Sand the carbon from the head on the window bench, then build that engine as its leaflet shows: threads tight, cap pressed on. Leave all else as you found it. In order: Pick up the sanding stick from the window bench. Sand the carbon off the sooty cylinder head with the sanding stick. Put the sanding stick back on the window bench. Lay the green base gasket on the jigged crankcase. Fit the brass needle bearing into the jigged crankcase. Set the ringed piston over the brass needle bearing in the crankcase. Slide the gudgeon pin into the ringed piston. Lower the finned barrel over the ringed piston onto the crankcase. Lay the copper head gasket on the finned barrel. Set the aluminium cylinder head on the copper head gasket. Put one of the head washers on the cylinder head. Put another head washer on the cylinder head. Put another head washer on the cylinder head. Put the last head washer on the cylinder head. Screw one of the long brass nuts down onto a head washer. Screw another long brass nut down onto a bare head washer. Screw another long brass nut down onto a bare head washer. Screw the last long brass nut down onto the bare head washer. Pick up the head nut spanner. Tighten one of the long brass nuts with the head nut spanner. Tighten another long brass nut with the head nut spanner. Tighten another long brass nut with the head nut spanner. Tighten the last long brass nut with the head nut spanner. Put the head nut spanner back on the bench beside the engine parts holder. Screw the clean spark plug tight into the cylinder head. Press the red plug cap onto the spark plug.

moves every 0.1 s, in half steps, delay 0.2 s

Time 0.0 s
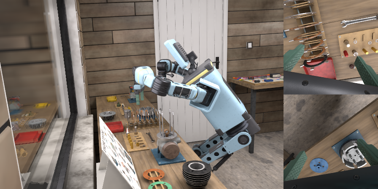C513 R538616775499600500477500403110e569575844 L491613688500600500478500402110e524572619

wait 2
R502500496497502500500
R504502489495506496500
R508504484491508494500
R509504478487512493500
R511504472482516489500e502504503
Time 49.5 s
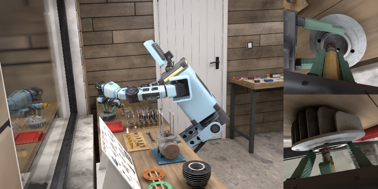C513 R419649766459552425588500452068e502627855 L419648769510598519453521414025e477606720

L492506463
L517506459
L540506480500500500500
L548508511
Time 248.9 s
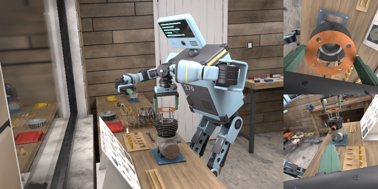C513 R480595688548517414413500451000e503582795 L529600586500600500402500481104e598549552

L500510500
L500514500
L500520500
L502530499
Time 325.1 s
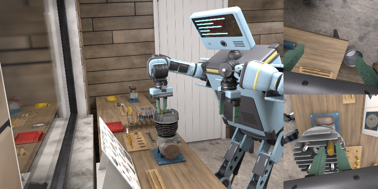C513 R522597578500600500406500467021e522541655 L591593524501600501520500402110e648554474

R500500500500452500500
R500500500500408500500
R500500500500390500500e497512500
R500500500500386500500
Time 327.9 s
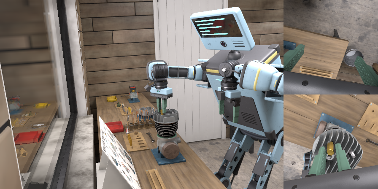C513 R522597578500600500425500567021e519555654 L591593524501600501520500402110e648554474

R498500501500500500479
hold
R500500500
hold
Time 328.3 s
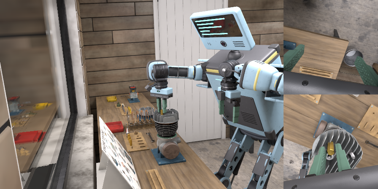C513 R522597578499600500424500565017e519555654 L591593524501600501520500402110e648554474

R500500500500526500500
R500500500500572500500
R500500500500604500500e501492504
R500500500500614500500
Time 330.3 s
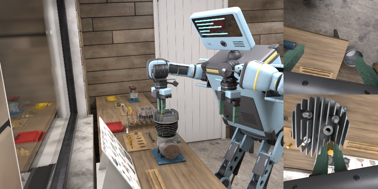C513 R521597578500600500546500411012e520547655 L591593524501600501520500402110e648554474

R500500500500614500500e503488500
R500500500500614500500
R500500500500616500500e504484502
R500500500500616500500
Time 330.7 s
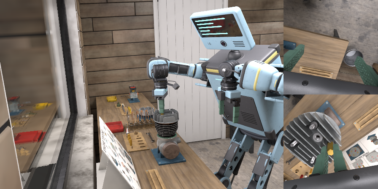C513 R521597578499600500462499408012e521545655 L591593524501600501520500402110e648554474

R500500500500588500500
R500500500500542500500
hold
hold
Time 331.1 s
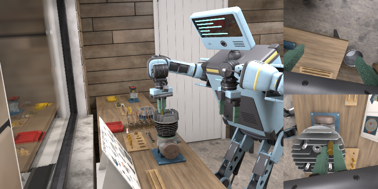C513 R521597578499600500407499463012e522542655 L591593524501600501520500402110e648554474

R500500500500500500510
R500500500500500500509
hold
hold
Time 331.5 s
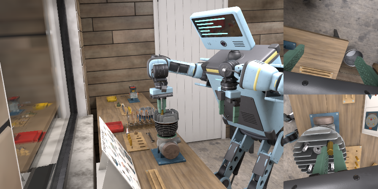C513 R521597578499600500405499467013e522542655 L591593524501600501520500402110e648554474

R500500500500492500500
R500500500500452500500e500500500
R500500500500408500500
R500500500500388500500
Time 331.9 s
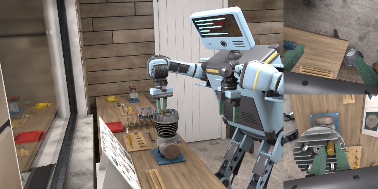C513 R522597578499600500406499465021e522542655 L591593524501600501520500402110e648554474

R500500500500386500500e497512500
R500500500500386500500
R500500500500386500500
R500500500500386500500e497512500
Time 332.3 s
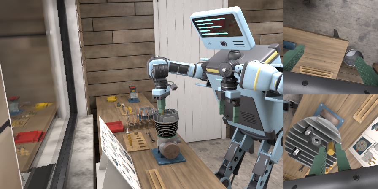C513 R521597578499600499458499409021e521544655 L591593524501600501520500402110e648554474

R500500500500386500500
R500500500500386500500e499506498
R500500500500384500500
R500498500500384500500
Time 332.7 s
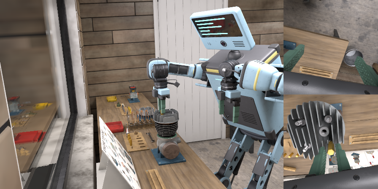C513 R522597578500600499541500409021e520547655 L591593524501600501520500402110e648554474

R500500500500386500500
R500500500500386500500e499506496
R500500500500386500500
R500500500500384500500
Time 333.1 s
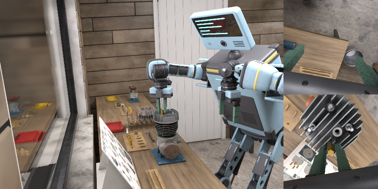C513 R522597578500600499596500474021e520550655 L591593524501600501520500402110e648554474

R500500500500386500500e499506496
R500500500500384500500
R500500500498384501500
R500500500498386501500e499508498
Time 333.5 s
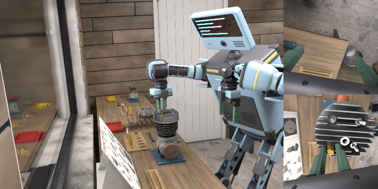C513 R521597578500600500582500557021e520552654 L591593524501600501520500402110e648554474

R500500500500386500500
R500500500500386500500e500504500
R500500500500386500500
R500500500500384500500
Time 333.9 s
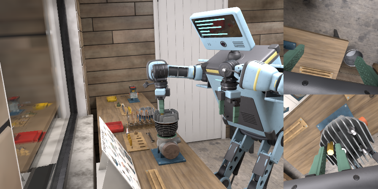C513 R521597578500600500509500600021e519554654 L591593524501600501520500402110e648554474

R500502500500392500500e499508498
R500500500500434500500
R500500500500476500500
hold
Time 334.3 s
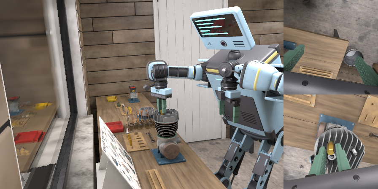C513 R521597578500600500431500573021e519555654 L591593524501600501520500402110e648554474

R500500500
R500500500500502500479
hold
hold
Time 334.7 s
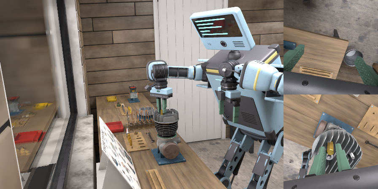C513 R521597578500600500424500565021e519555654 L591593524501600501520500402110e648554474

hold
R500500500500508500500
R500500500500548500500
R500500500500592500500e501490504
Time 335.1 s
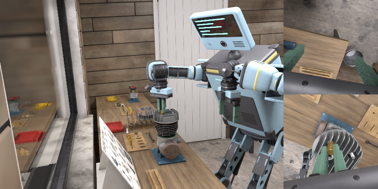C513 R522597578500600500425500566012e519555654 L591593524501600501520500402110e648554474

R500500500500610500500
R500500500500614500500
R500500500500614500500e501492504
R500500500500616500500
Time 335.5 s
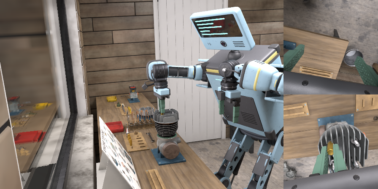C513 R522597578500600500482500598012e520554654 L591593524501600501520500402110e648554474

R500500500500616500500
R500500500500614500500e501488502
R500500500502614499500
R500500500502614499500
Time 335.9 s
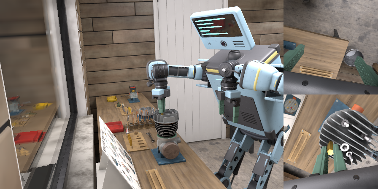C513 R522597578500600499565501576012e520553654 L591593524501600501520500402110e648554474

R500500500500614500500e501490502
R500500500500616500500
R500500500502616499500
R500500500502614499500e503484500
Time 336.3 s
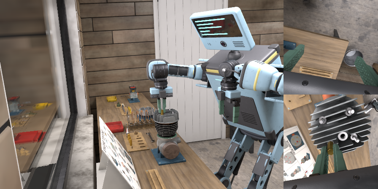C513 R522597578500600499600500500012e520551655 L591593524501600501520500402110e648554474

R500500500500614500500
R500500500500614500500
R500500500500614500500e500490500
R500500500500614500500
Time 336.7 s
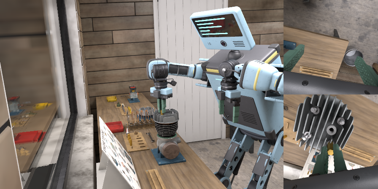C513 R522597578500600500564500423012e520548655 L591593524501600501520500402110e648554474

R500500500500616500500e504484502
R500500500500616500500
R500500500502614499500
R500500500502614499500e504484499
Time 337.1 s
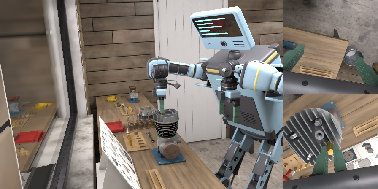C513 R521597578500600499482499402012e521546655 L591593524501600501520500402110e648554474

R500500500500614500500
R500500500500608500500
R500500500500566500500
R500500500500522500500
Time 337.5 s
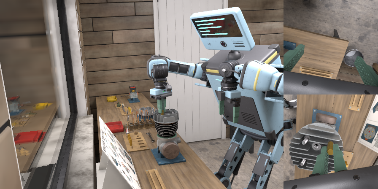C513 R522597578500600500414500449012e522543655 L591593524501600501520500402110e648554474

hold
hold
R500500500500500500510
R500500500500500500509
hold
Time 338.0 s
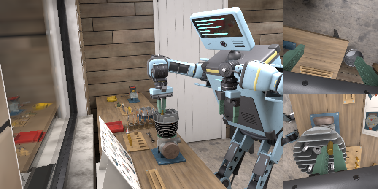C513 R522597578500600499406500467012e522542655 L591593524501600501520500402110e648554474

hold
R500500500500476500500
R500500500500430500500e499504498
R500500500500400500500
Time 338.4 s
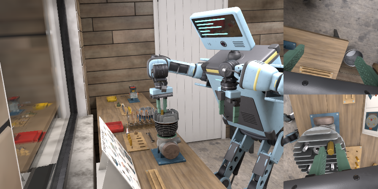C513 R522597578500600499406500467021e522542655 L591593524501600501520500402110e648554474

R500500500500392500500
R501502502500392500500
R500500500500390500500e499508498
R500500500500390500500
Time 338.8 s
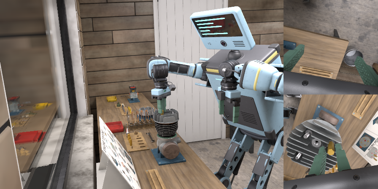C513 R522597578500600500445500416021e521545655 L591593524501600501520500402110e648554474

R500498500500390500500
R500498500500390500500e497508500
R500500500500390500500
R500500500500390500500
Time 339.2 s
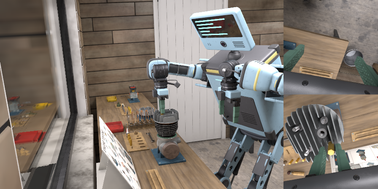C513 R522597578500600500525500403021e521547655 L591593524501600501520500402110e648554474

R500502500500390500500e498508501
R500500500500390500500
R500500500500390500500
R500500500500390500500e499508498
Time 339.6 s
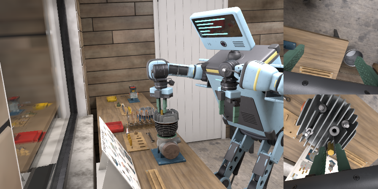C513 R522597578500600500589500454021e520549655 L591593524501600501520500402110e648554474

R500500500500390500500
R500498500500388500500
R500500500500390500500e499508498
R500500500500390500500
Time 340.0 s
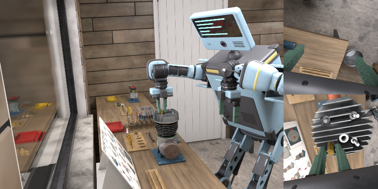C513 R522597578500600500594500535021e520551654 L591593524501600501520500402110e648554474

R500500500500390500500e500502500
R500500500500414500500
R500500500500460500500
R500502500500490500500
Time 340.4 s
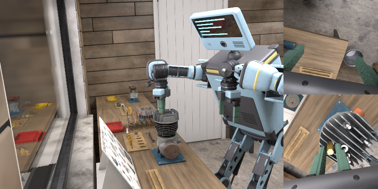C513 R522597578500600500536500593021e520553654 L591593524501600501520500402110e648554474

hold
hold
R500500500500500500479
hold
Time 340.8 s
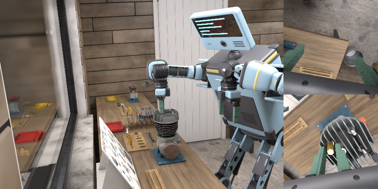C513 R522597578500600500519500598021e520553654 L591593524501600501520500402110e648554474

hold
hold
R501500502500524500500
R501500502500564500500
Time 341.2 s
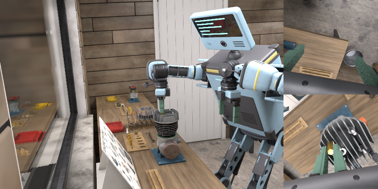C513 R522597578500600500518500598012e520553654 L591593524501600501520500402110e648554474

R501500502500590500500e501492504
R501500502500598500500
R501500502500600500500
R501500502500602500500e501490502
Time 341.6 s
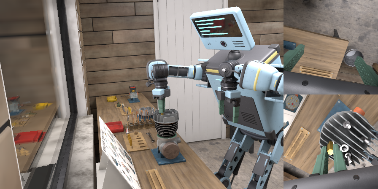C513 R522597578500600500556500583012e520552654 L591593524501600501520500402110e648554474

R501500502500600500500
R501500502500600500500
R501500502500600500500e501490502
R501500502500600500500
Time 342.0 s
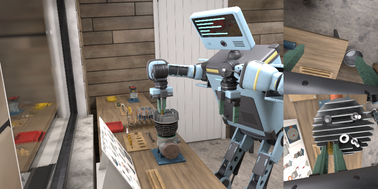C513 R522597578500600500598501521012e520551654 L591593524501600501520500402110e648554474

R501500502500600500500
R501500502500600500500e502490499
R501500502500600500500
R501498502500598500500e501488502
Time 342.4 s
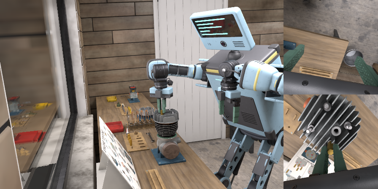C513 R521597578500600500585500448012e520549655 L591593524501600501520500402110e648554474

R501498502500600500500
R501498502500600500500e504484499
R501498502500600500500
R501498502500600500500
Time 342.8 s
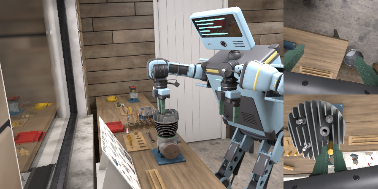C513 R521597578499600500526500403012e520547655 L591593524501600501520500402110e648554474

R501498502500602500500e503488500
R501498502500600500500
R500500500500478500500
hold
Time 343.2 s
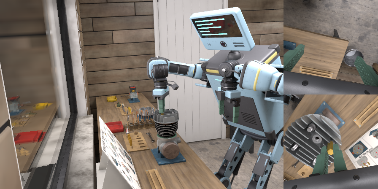C513 R521597578499600500452499412012e521545655 L591593524501600501520500402110e648554474

hold
hold
hold
R501500502500498500510
